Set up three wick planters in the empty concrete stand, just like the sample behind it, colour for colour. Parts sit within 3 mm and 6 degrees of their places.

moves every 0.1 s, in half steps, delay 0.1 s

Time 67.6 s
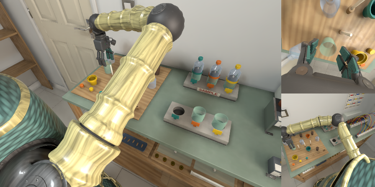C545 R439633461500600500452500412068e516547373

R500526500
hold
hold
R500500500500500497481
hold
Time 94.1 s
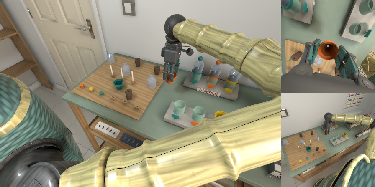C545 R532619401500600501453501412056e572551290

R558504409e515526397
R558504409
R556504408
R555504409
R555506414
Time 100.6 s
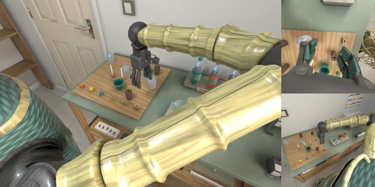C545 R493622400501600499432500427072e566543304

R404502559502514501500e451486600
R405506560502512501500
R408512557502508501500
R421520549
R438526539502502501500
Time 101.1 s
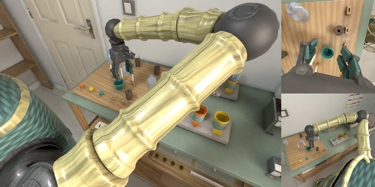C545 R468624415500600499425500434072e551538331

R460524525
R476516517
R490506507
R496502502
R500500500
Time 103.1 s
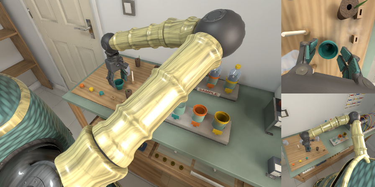C545 R460641421500600500425500434072e545545345

hold
R498500499
R498500499500498500481
hold
hold
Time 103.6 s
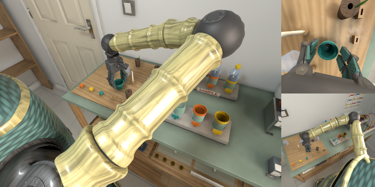C545 R460642420500600500425500433060e545545345

hold
hold
hold
R504490498e506504495
R508478496
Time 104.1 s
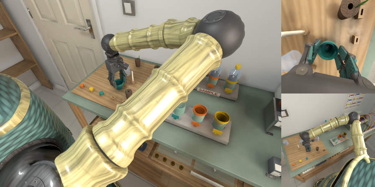C545 R460642420500600500425500433057e545545345

R518460488
R527444483
R539430474
R552428466
R569446456
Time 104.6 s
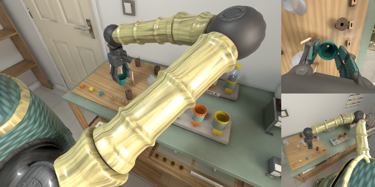C545 R466630417500600500425500433057e550541336

R580468447
R588486443
R592494440e551520401
R592498440
R595498440
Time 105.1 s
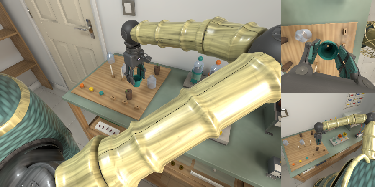C545 R490622401499600500426500433057e562540311

R593496439
R593496439
R593496439e527532397
R594498442e523536399
R594498442498502499500e518534400
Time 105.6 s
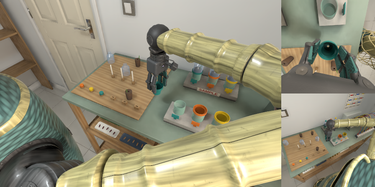C545 R512621386499600500426500433057e571547282

R589498441e512534405
R579500448
R564504459
R544506473
R526506484
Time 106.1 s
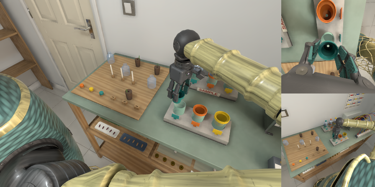C545 R535621371499600500425500434057e574556259

R512502494
hold
hold
hold
hold
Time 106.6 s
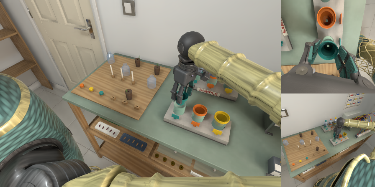C545 R538621369500600500425500434057e574558255

hold
hold
R500508500
R500518500
R498532499
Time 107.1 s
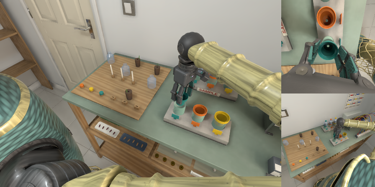C545 R538623369500600500425500434057e574558255

R498542499
R499542502
R499534502
R497522500
R498514499
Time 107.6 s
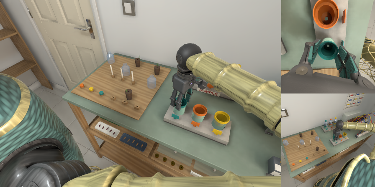C545 R538633370500600500425500434057e575561256

hold
hold
R500500500500500500510
R500500500500500500509
hold
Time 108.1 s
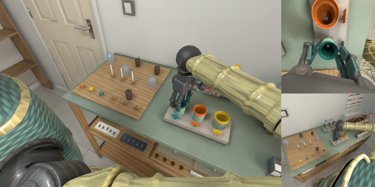C545 R538634369500600500425500434067e575561256

hold
hold
R499490502
R498476503
R494458508
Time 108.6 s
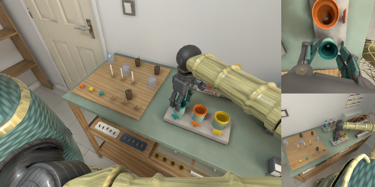C545 R538632369500600500425500434066e575561256

R490448517e497482515
R479456539
R470474562500498500500
R459488584500492500500
R454498595500488500496
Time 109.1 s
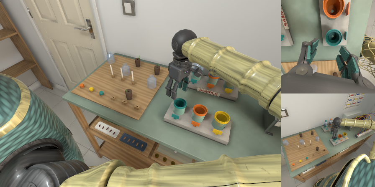C545 R533622380500600500426500433066e574555265

R451502600500482500500
R449502602500478500496e483488616
R448502603501474498500
R447502605503474500497
R447502605502474501500
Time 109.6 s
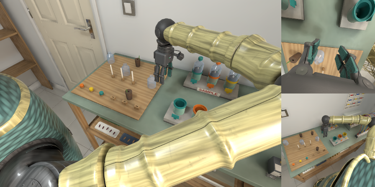C545 R522623404500600499438499422059e570549296

R448502603502474501497
R449502602503472500500
R449502602503472500500
R451500603501474498500e456512596
R451502603501474498500
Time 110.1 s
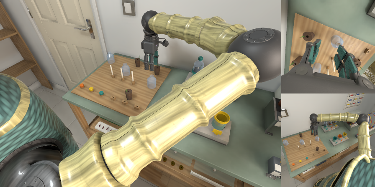C545 R507623434500600500461499408053e560548325

R451504603503474500500
R449502602502474501500
R451502600503478500500
R453504599501484498500
R458510586501490498500
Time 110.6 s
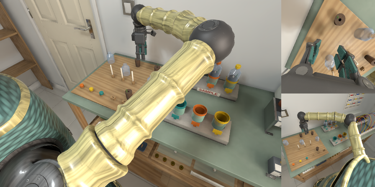C545 R495623459500600499481499402053e544553351

R466514572
R479516546
R489514526
R496508512
hold
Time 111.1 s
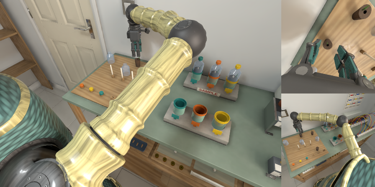C545 R487627476500600499485499401053e532557365

hold
hold
hold
hold
R501498498
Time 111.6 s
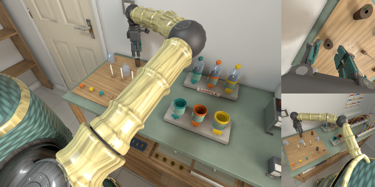C545 R487627476500600500485500401053e532557365

hold
hold
R500500500
hold
hold
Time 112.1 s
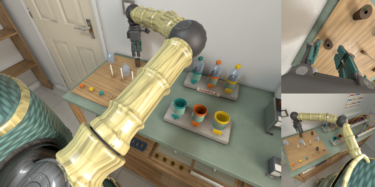C545 R487627476500600500485500401053e532557365

hold
hold
hold
R499506502
R497514500
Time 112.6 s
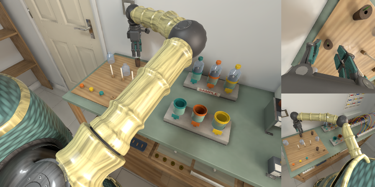C545 R487627476500600500485500401053e532557365

R498528499
R498538499
R500540500
R500536500
R498524499
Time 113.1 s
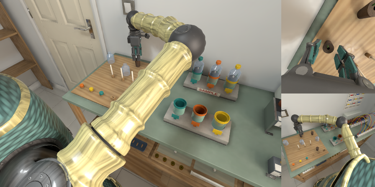C545 R487635476500600500485500401053e532561366

R498516499
hold
hold
R500500500502500501479
hold
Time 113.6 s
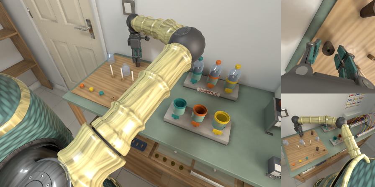C545 R487639476500600500485500401053e533563366

hold
hold
hold
hold
R503492495500500500497
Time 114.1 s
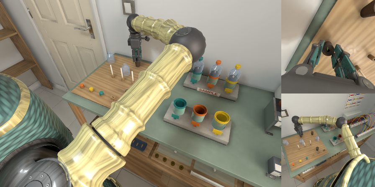C545 R487639476500600501485501401034e533563366

R509482487
R518470471
R529462457
R543458440
R554458425497504500500
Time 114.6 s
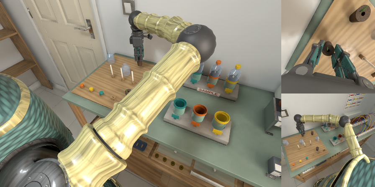C545 R492632469500600501485501401034e538559360

R558458419497508500500
R559460417499512502500
R561466415499516502500
R563472415497518500500
R565480413498520499500
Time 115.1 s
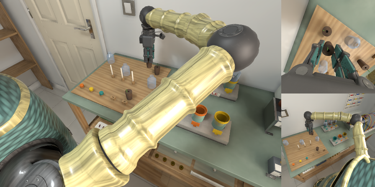C545 R507622446500600501475501403034e553551339

R563488412500522500500e549494405
R564490411499522502500e547502403
R565492409497520500500e542502404
R564492411497520500500e536500402
R563492412498520499500e531502402
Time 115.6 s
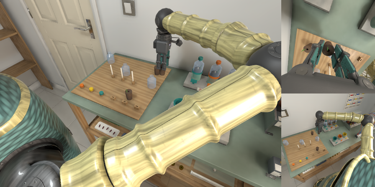C545 R524619423500600501458501409034e565550313

R564490411498522499500e529506398
R564492411497522500500
R564492411499522502500
R563492412497520500500
R564490411498520499500
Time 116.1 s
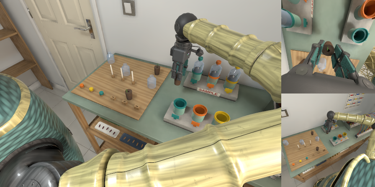C545 R541617399500600501441501420034e572551285

R563490412498520499500
R564490411498522499500e507528401
R563492412497522500500
R563494412499518502500
R563492412500516500500
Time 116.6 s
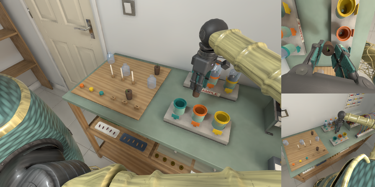C545 R558615375500600501427500432034e574558258

R563494412498514499500
R561496415498510499500
R552502427
R543504440
R529506459
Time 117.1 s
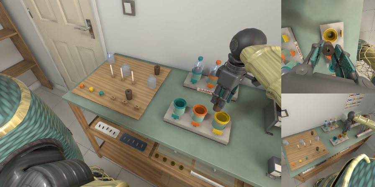C545 R574615353500600501421500439034e572567234

R517504476
R507500490
hold
R499498502498502499500
hold
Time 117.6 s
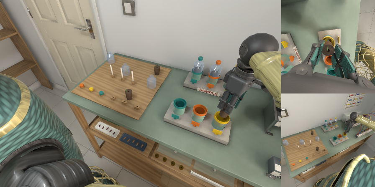C545 R577615348500600501421500439034e571570229

hold
hold
hold
R496498502
hold
